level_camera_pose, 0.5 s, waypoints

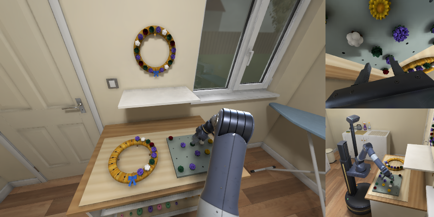R 227 595 575, -48 86 17, -34 -1 -94, 54. Base. Head -10 30. Camera 691, 0 50 87, 100 0 0
R557649394452586517466499406054 B500500500 E500500

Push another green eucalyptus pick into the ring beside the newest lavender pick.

R557656394452586517466499406054
